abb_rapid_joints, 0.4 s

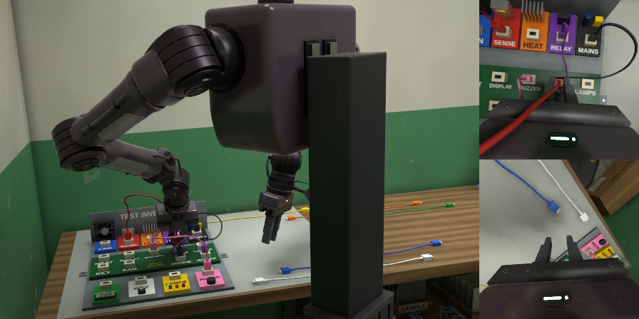R joints 50 66 -111 134 -29 -47 -68, 211 -146 931, 14 20 -97, -27 95 16, 30. L joints 58 19 -100 86 -35 -39 101, 471 -53 900, 39 -27 -88, -58 -82 0, 17. Torso joints 905. Base. Camera -612 840 1442, 66 -71 -23, -74 -67 -5
T_ROB_R: MoveAbsJ [49.5,66.2,-110.8,134.3,-29.5,-47.2,-68.2], vmax, fine, tool0;
T_ROB_R: g_MoveTo 29.7;
T_ROB_L: MoveAbsJ [58.1,19.1,-99.8,86.3,-34.8,-38.6,100.5], vmax, fine, tool0;
T_ROB_L: g_MoveTo 16.7;
Set_torso [904.7];
Set_base [0.0,0.0,0.0];

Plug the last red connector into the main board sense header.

T_ROB_R: MoveAbsJ [53.2,52.7,-112.5,130.2,-50.4,-50.2,-71.1], vmax, fine, tool0;
T_ROB_L: MoveAbsJ [58.2,18.1,-101.9,84.2,-32.5,-37.4,100.2], vmax, fine, tool0;
T_ROB_L: g_MoveTo 0.0;
